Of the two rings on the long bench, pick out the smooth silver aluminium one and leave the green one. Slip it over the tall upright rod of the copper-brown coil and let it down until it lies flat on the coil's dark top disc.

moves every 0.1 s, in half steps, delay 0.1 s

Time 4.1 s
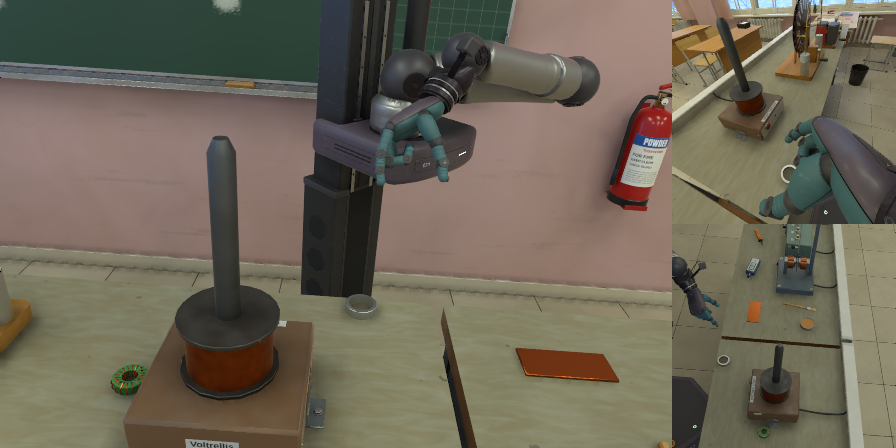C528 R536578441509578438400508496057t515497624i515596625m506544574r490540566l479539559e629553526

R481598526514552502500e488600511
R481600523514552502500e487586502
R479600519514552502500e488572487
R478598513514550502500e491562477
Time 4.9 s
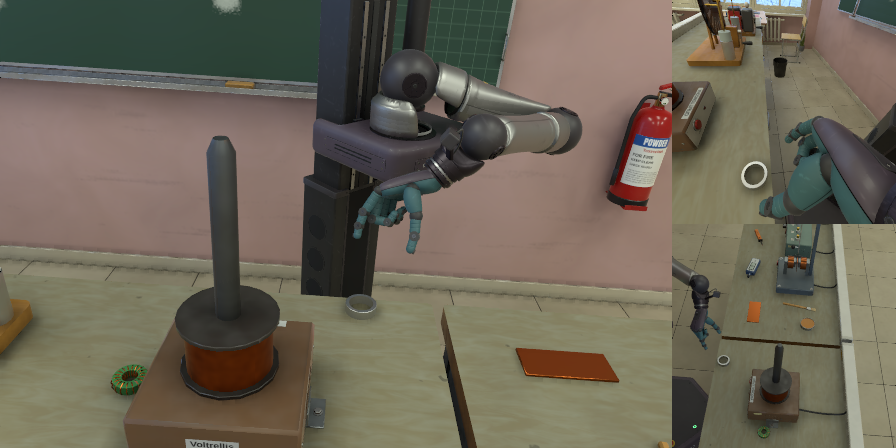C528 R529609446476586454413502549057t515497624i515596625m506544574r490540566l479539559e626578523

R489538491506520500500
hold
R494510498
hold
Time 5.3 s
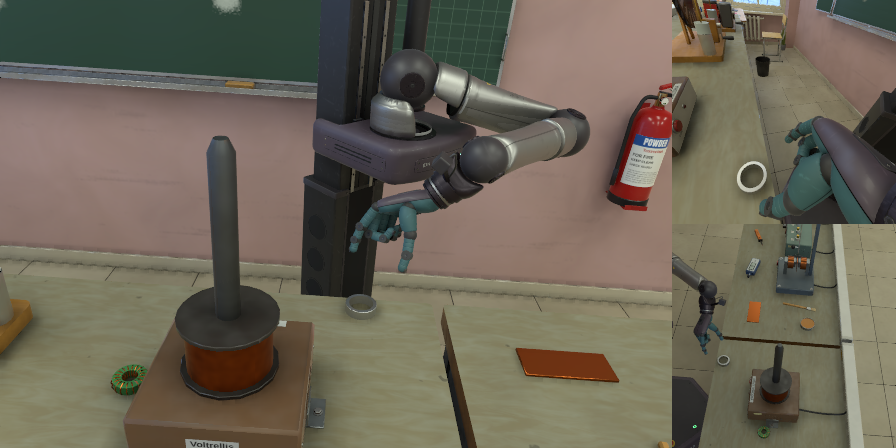C528 R528615445471587460419500558057t515497624i515596625m506544574r490540566l479539559e627577516

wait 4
R496498499
hold
hold
hold
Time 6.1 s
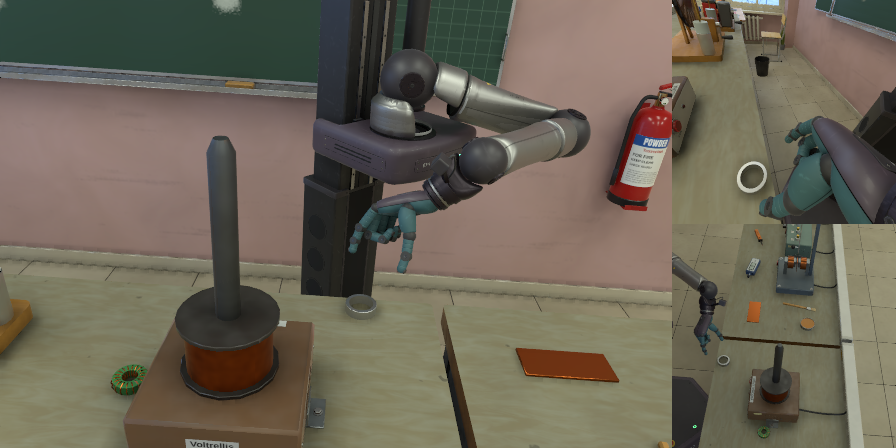C528 R527615445471587460419500559057t515497624i515596625m506544574r490540566l479539559e627577515

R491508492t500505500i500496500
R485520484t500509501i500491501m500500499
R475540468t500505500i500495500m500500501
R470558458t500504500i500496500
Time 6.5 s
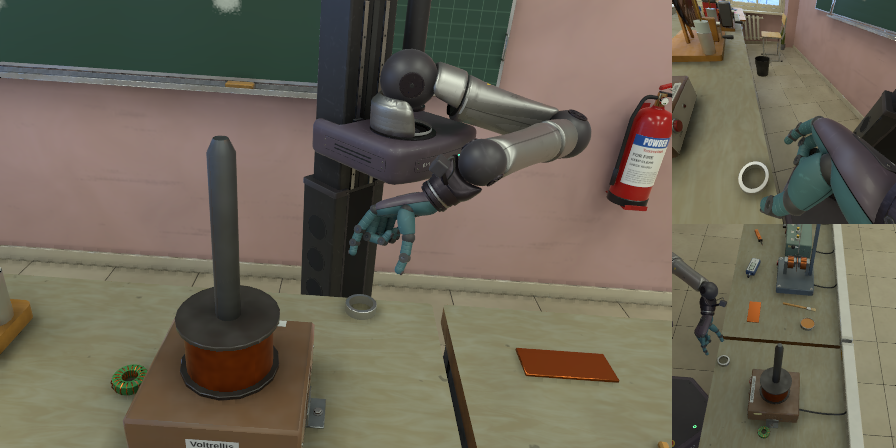C528 R527616444471587460419500559051t515502625i515592626m506544574r490540566l479539559e627577514

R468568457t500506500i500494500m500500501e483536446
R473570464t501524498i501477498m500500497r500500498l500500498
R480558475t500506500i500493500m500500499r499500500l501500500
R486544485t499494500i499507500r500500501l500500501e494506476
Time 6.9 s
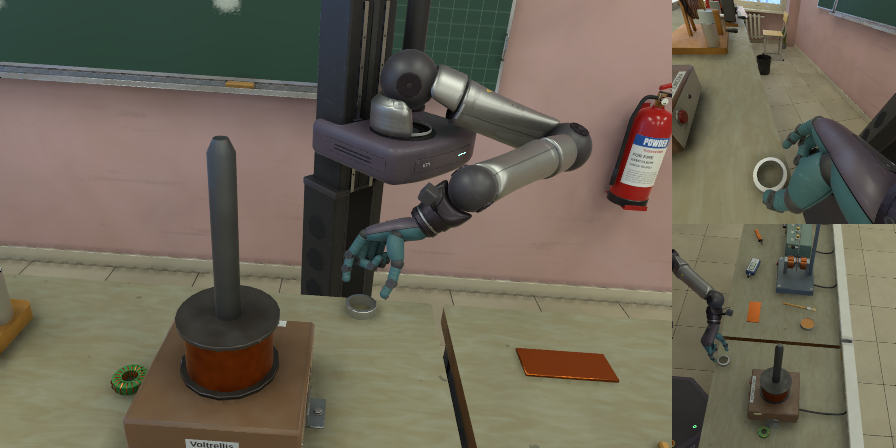C528 R522626438471587460419500559034t515512625i516580626m506544574r490540565l478539559e624582505

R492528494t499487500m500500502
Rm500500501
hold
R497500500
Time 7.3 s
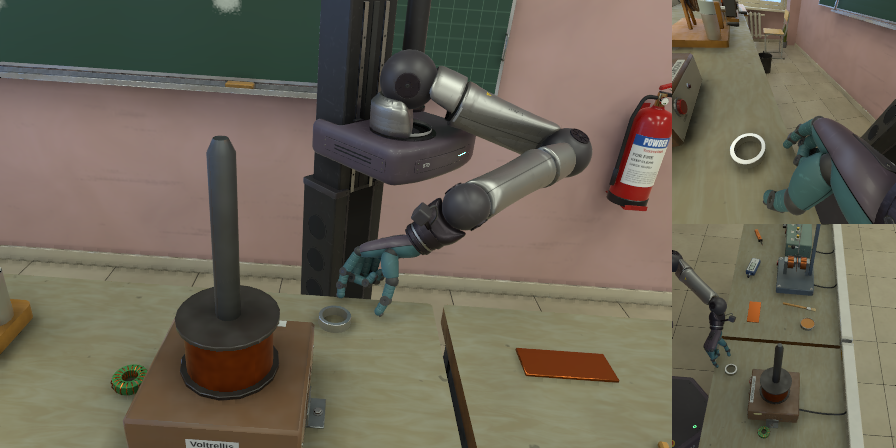C528 R521632436471587460419500559043t515507624i515586626m506544574r490540566l478539560e624583503

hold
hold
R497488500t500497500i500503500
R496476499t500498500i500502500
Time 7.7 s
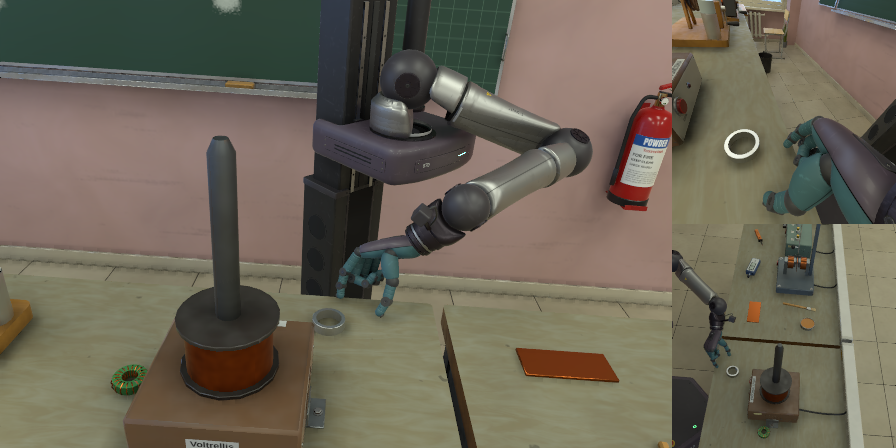C528 R521632436471587460419500558044t515506624i515587626m506544574r490540566l478539560e624583502

R493460496
R485448490t500502500
R470452477t500506500i500496500m500500499r500500499l501500499e493482452
R455466464t500502500i500498500m501500500r499500500l501500500e485494435
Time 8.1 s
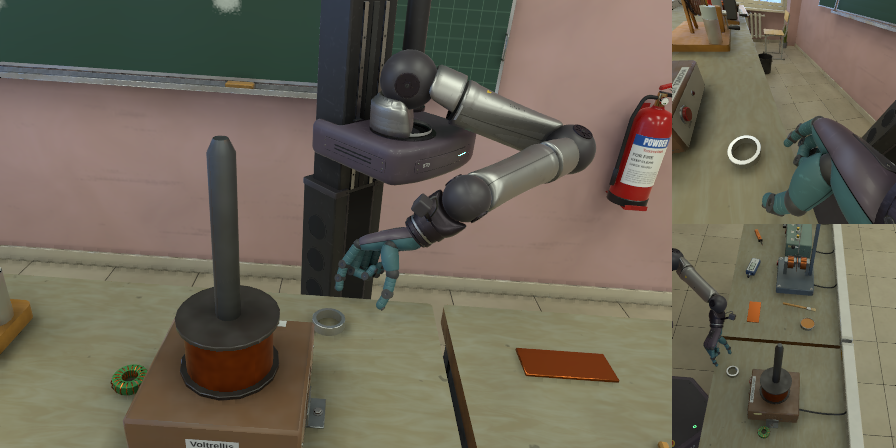C528 R520627435471587460419500558046t515505624i515589626m506544574r490540566l478539560e624580501

R446492456t500507500i500494500m500500499r500500499l500500499
R446514456t500498500i500501500m500500501r500500501l500500501
R456534468
R472546481
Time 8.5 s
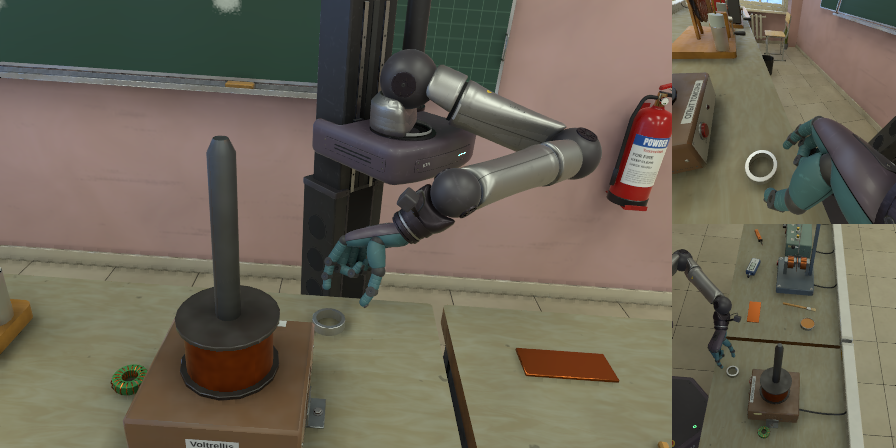C528 R513624429471587460419500559039t515510624i515584626m506544574r490540566l479539559e621580489

R487546491e487526491
R494536498
R497522500r500500499
hold
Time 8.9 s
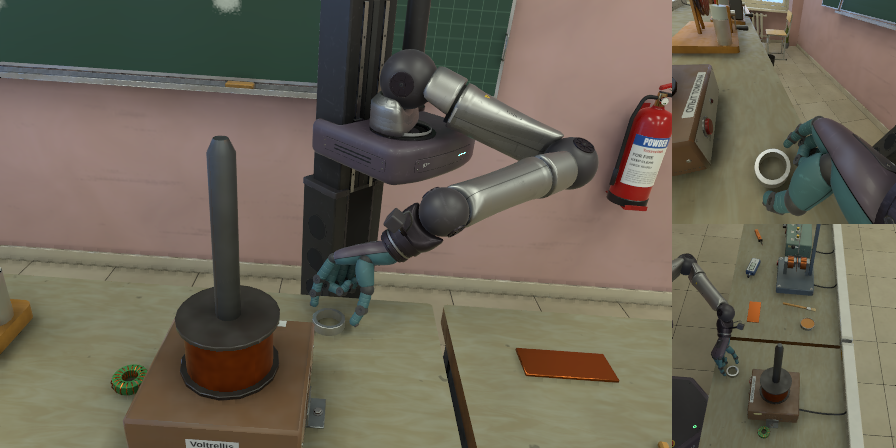C528 R510631426471587460419500559044t515506624i515587626m506544575r490540567l479539560e619583486

hold
hold
hold
R493502496
R488502490t500504500i500496500
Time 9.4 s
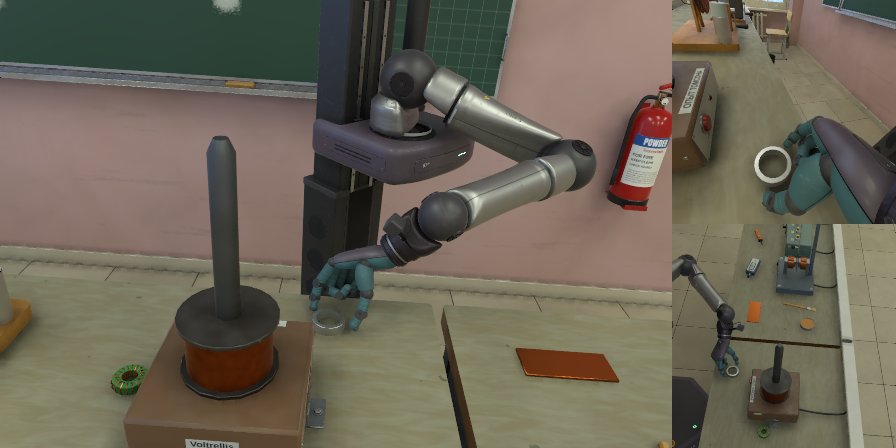C528 R510632426471587460419500558044t515506624i515587626m506544575r490540566l479539560e619584486

R486502488
R489504491t500501500i500501500
Rt500506500i501496500m500500498r500500499l500500498
Rt500500501i500501500m500500499r500500501l500500499
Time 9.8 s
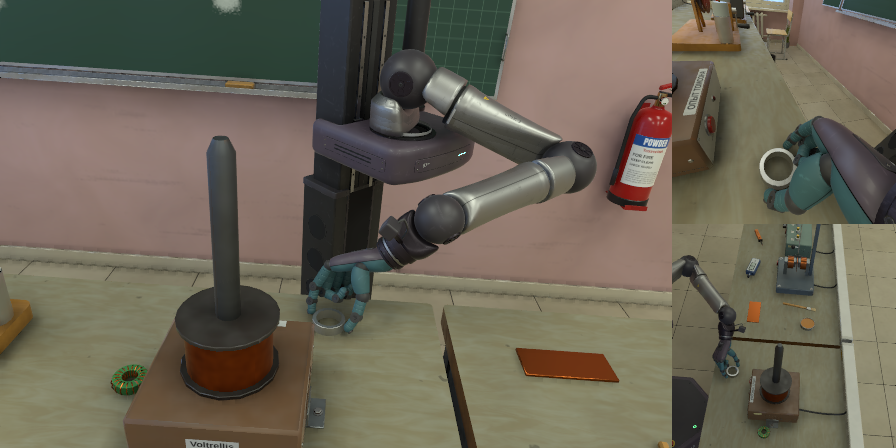C528 R508633424471587460419500559040t515509624i515585626m506544575r490540566l479539560e618584484

Rt500504500i500496500r500500499
Rt500503500i500496500m500500501r500500501
Rt500503500i500496500
Rt500504500i500495500
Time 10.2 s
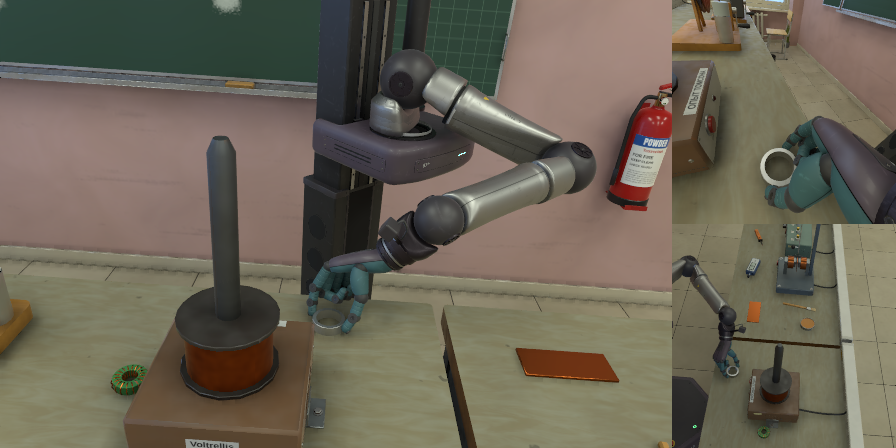C528 R508633424471587460419500559033t515514624i515580626m506544574r490540566l478539559e617584483

Ri500495500
Rt500504500i500495500
Rt500502499i500496499r500500499
Rt501507499i501492499m500500497r500500497l501500498
Ri501493499
R499496502t501508499i501493499m500500497r500500497l501500497
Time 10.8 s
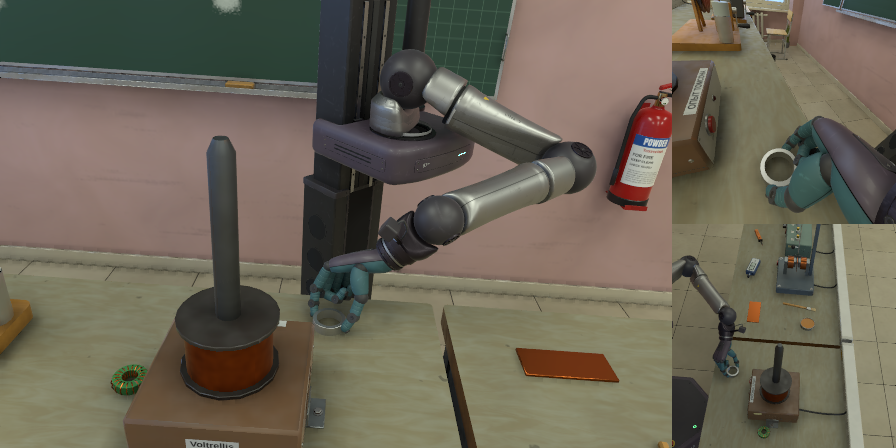C528 R508633424471587460419500559030t515515624i515577625m506544574r490540565l479539559e617584483

R499486502m500500497r500500497
R497470500m500500497r500500497l500500498
R496444499i500492499m500500497r500500497l500500498e505478491
R496420499e505470488
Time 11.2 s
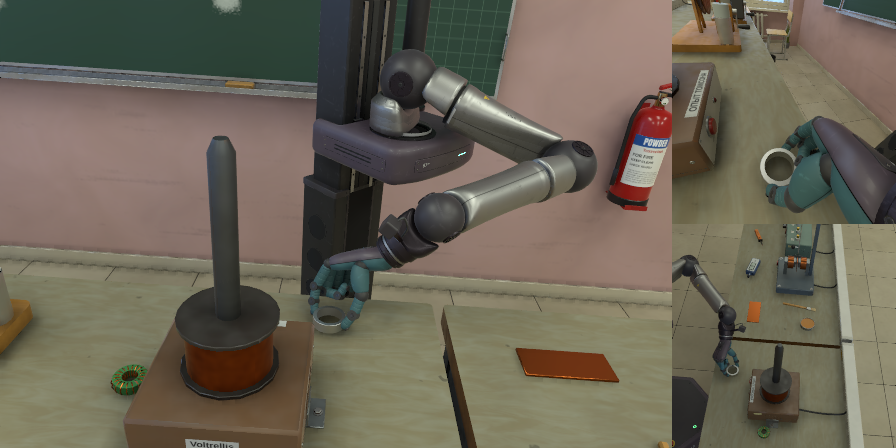C528 R508631424471587460419500558030t515516624i515577625m506544569r490540561l479539556e618583483

R493392496500498500500m500500497r500501498l500501498e506454481
R490372494500494500500e506436474
R484360491500490500500e502428467
R482354490500490500500m500501498r499501499l500501499e499422465
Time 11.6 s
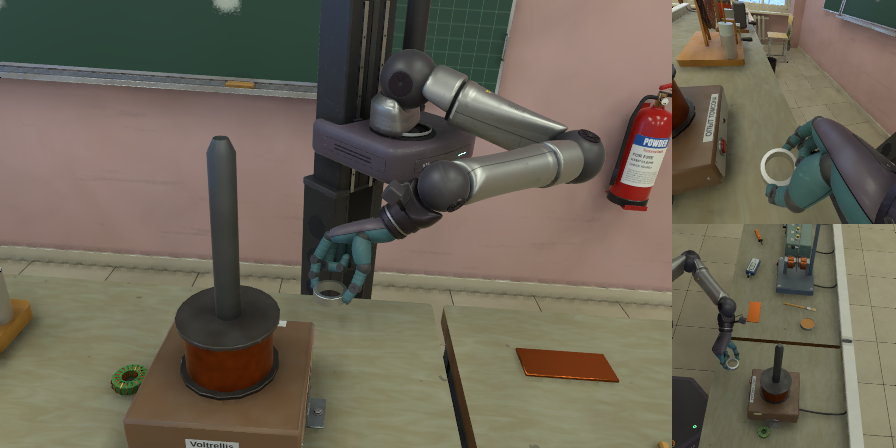C528 R507616423472587460418500557030t515515624i514577625m506544566r490541559l479540553e619576480

R478354486500490500500e494418461
R476354482500490500500e487412457
R473356479500488500500
R470356477499488502500
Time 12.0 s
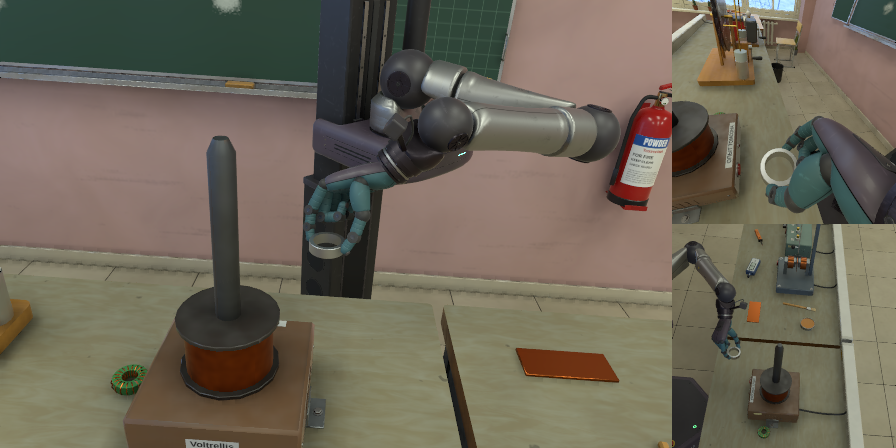C528 R505592421475587458415500553030t515515624i514577625m506545564r490542558l478541552e618563474

R465358473499488502500e471416457
R464358469499488502500e464418456
R460360463500490500500e455416454
R456362459500490500500e450414454
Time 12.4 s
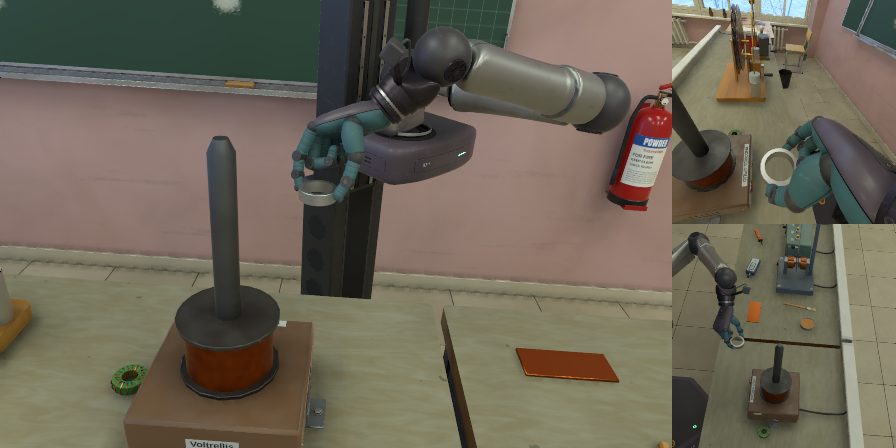C528 R500569416477587457412500547030t515515624i514577625m506545564r490542558l478541552e614548467

R451366453500490500500e440412454
R445372448499488502500e433414456
R441384439499488502500e427422456
R440398435499488502500t499508499i501492499r500501499e421430456
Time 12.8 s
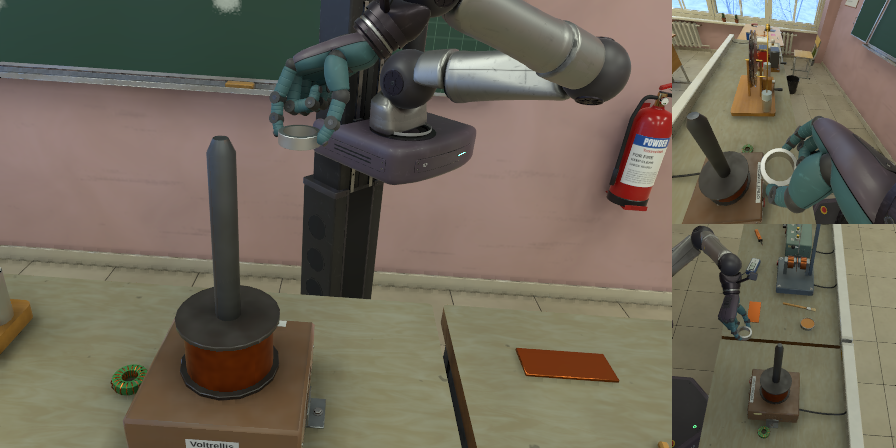C528 R493547408480587456409500541030t515515624i514577625m506545564r490542558l478541552e604534459

R442420435499490502500e424446459
R447442439497492500500
R458466451
R469482463498496499500t501507500
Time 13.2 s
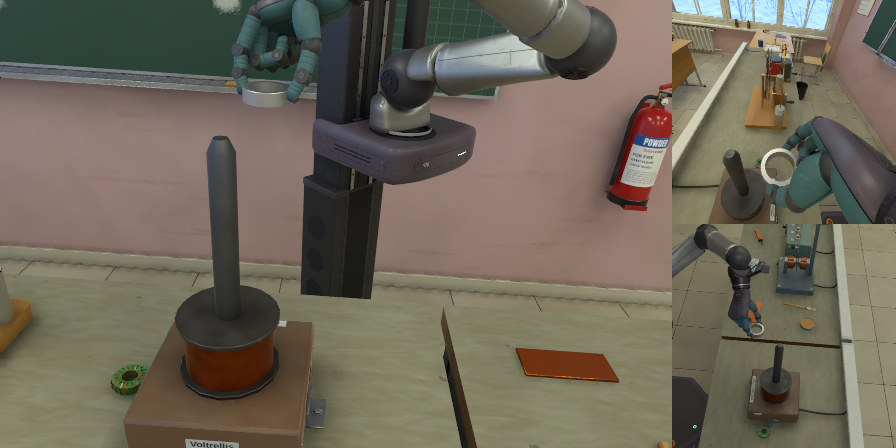C528 R484533398482587455407500536030t514516624i515577625m506545564r490542557l478541552e592524452

hold
hold
R496498499
hold
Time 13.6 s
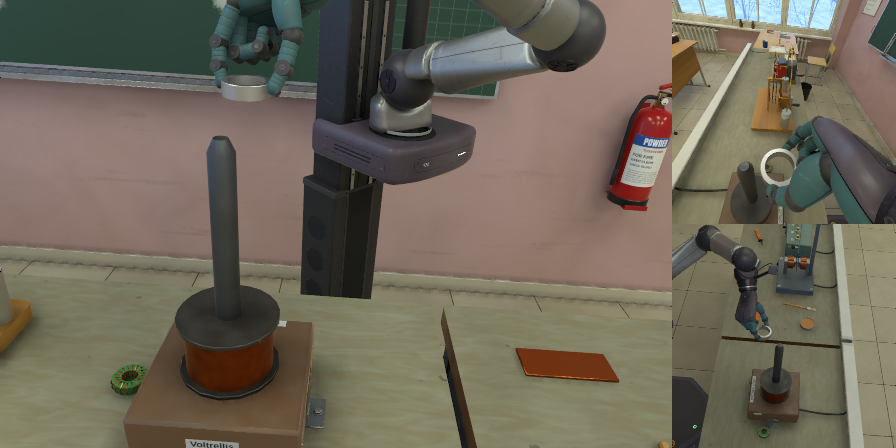C528 R481531393483587454406500535030t514515624i515576625m506545564r490542557l478541552e587521450

hold
hold
R500500503
hold
R503500505
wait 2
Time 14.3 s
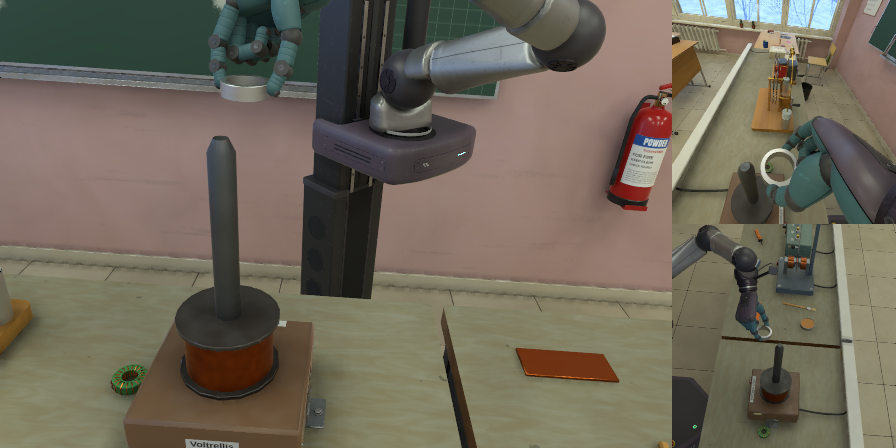C528 R481531392483587454406500534030t514515624i515576625m506545564r490542557l478541552e587521450

hold
hold
R494498492
R490498478t502508499
R483500459
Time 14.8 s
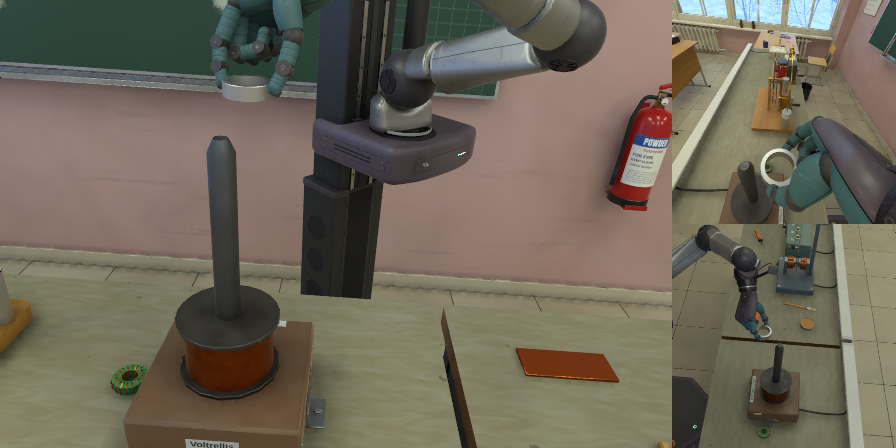C528 R481531392483587454406500534030t514515624i515576625m506545564r490542557l478541552e587521450

R477500444e458510472
R477504441
R479508448
R484518463
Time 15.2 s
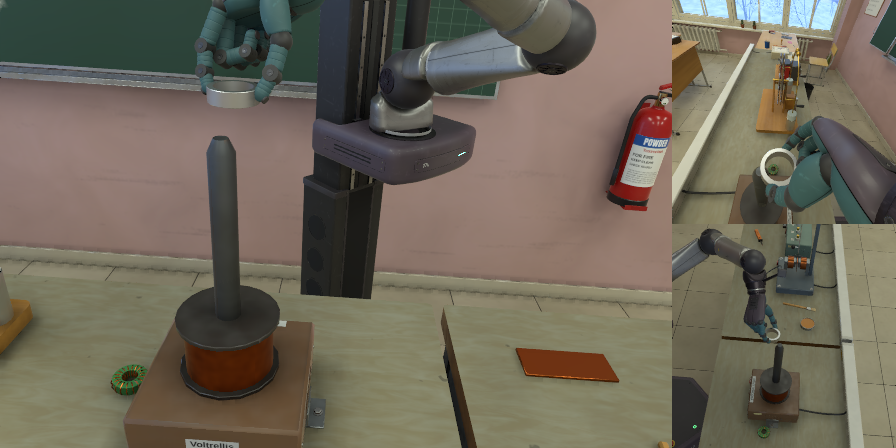C528 R478532384483587454406500534030t515515624i515576625m506545564r490542557l478541552e582522446

R490526478
R493534489499500502500
R498538496
R500542500
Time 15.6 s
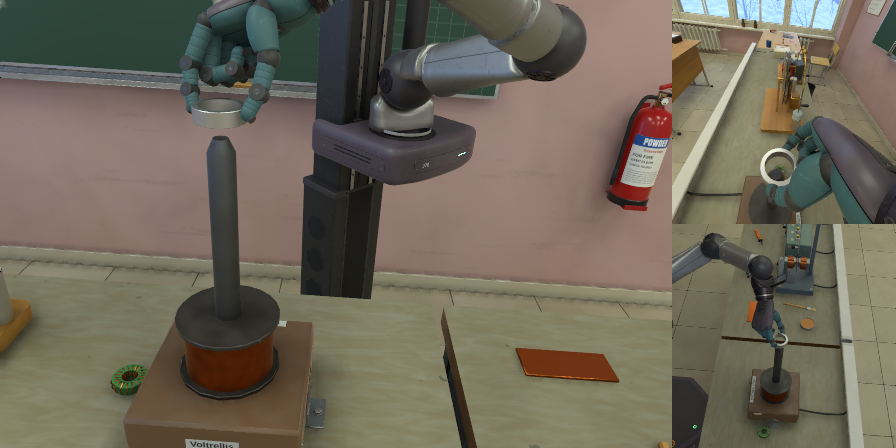C528 R476536379483587454406500535030t515515624i515576625m506545564r490542557l478541552e579524443

R500546503e512528495
R500558503e515536495
R500572503e515540495
R500588503e521546497
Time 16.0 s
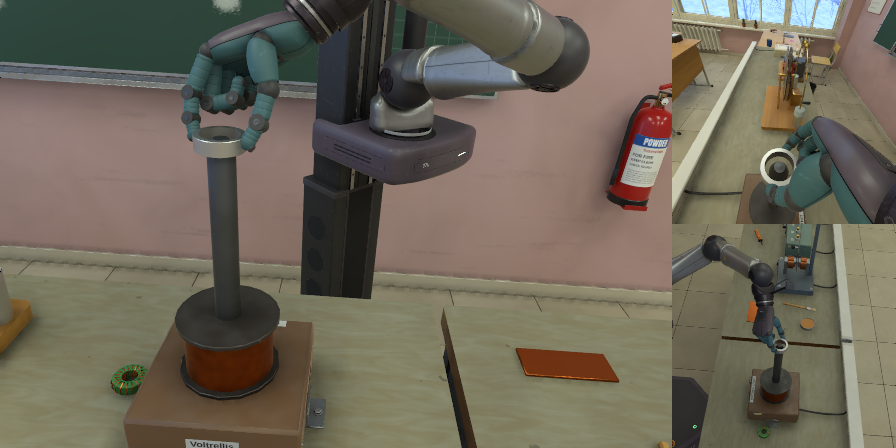C528 R476543379483587454406500534030t515515624i515576625m506545564r490542557l478541552e581528443

R499602504e520550496
R500610503t499507499e521556497
R499614504e518556497
R499616504e517556499
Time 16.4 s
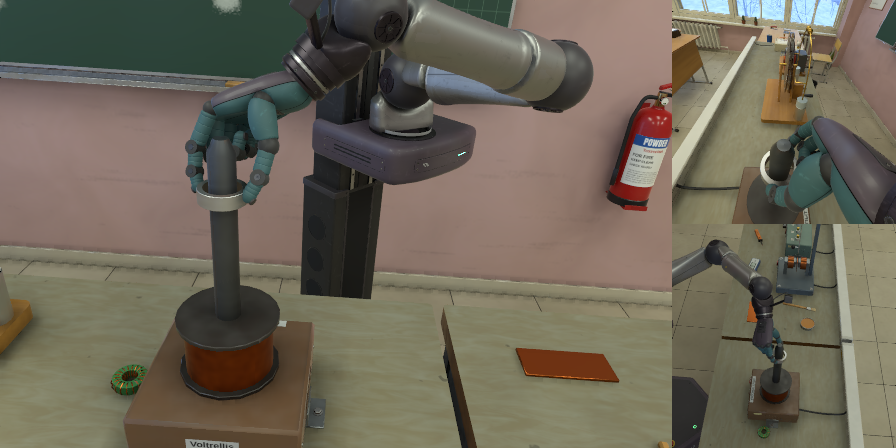C528 R476559378483587454406500534030t515515624i515576625m506545564r490542557l478541552e584536442

R499616504e513556498
R500612503e510556498
R500606503t501508499e507556498
R500590503e506546500
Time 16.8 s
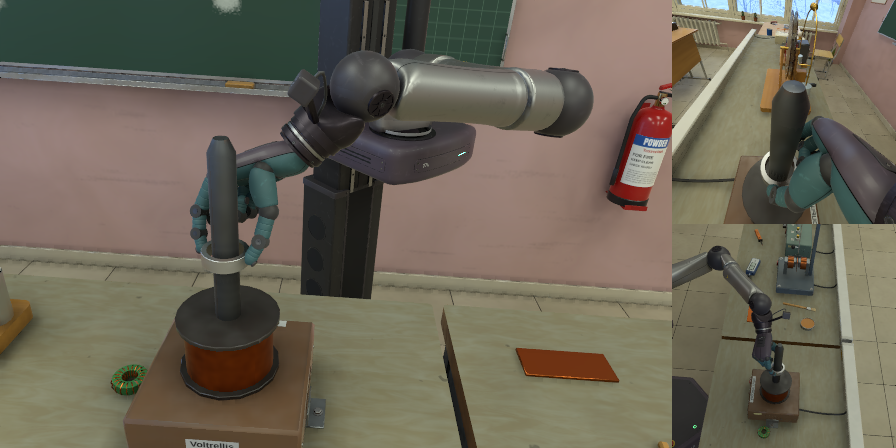C528 R476578378483587454406500534030t514515624i515576625m506545564r490542557l478541552e586545442

R499574504e501538498
R499554504e504530501
R499538504
R500522503
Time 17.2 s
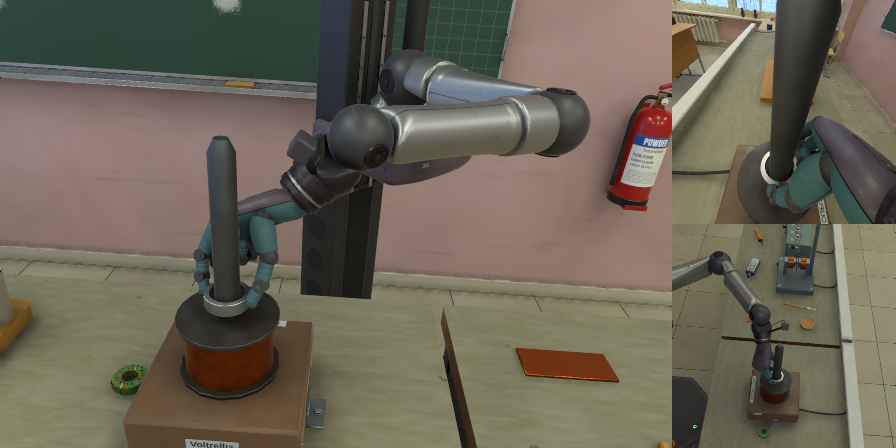C528 R476591379483587454406500534030t514515624i515576625m506545564r490542557l478541552e587552442

hold
hold
hold
Rt500504500i500496500
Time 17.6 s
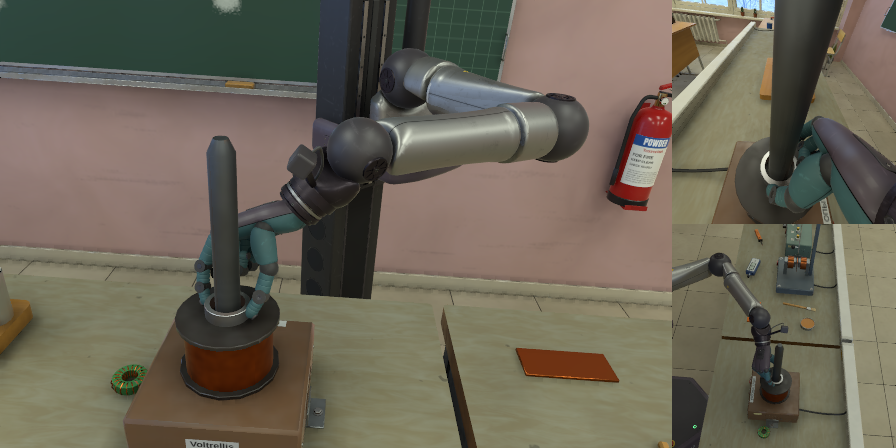C528 R476594379483587454406500534030t515516624i515577625m506545564r490542557l478541552e587554442

Rt499500500i499500500
Rt500498500i500502500
Rt500496500i501504500
Rt500493500i501508500m500499503r500500502l500500502
Rm500499505r500500503
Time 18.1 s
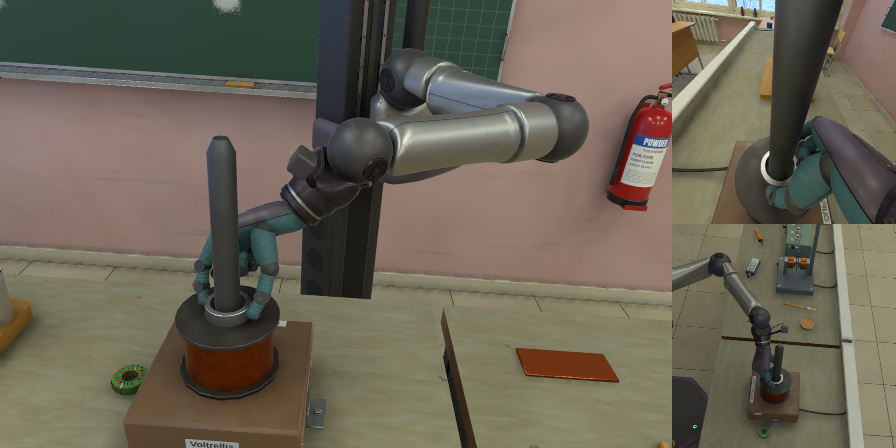C528 R476594379483587454406500534035t514512624i515580625m506545564r490542557l478541552e587554442

Rt501497500i500504500m500500506r500500504l501497503
Rm500500506r500498506l501498503
R499494504t500489500i500511500m500500505r500498504l501499503
R502484507t500489500r500499503l500500502
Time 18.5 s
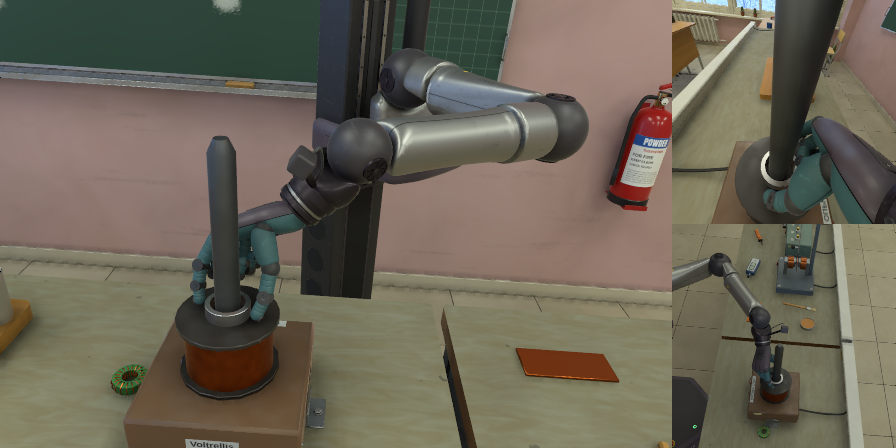C528 R476594379483587454406500534042t515508624i515586625m506544572r490541563l479539556e587554442

R506470518r500500502l500500502
R511456533
R520446554l500500502
R528436574e545460533
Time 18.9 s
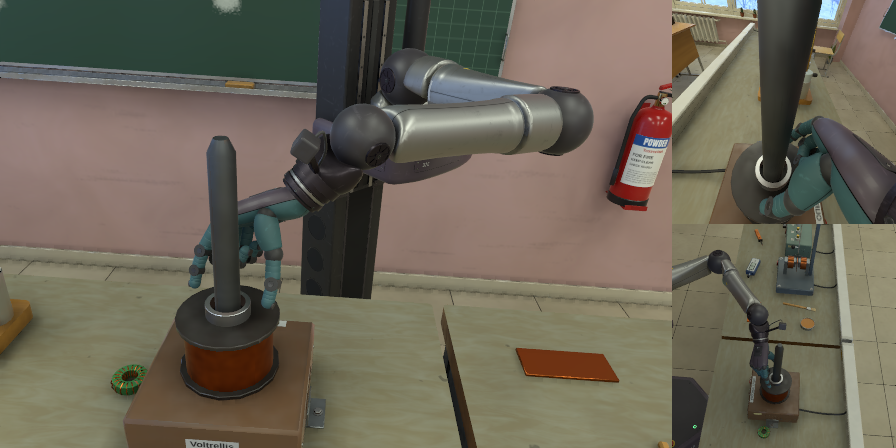C528 R477589382483587454406500534057t515497624i515596625m506544574r490541566l478539558e588551443

R531434587504500498500e547456537
R533434591507500498500e547458540
R529440583508500497500e540460537
R525448569508500497500
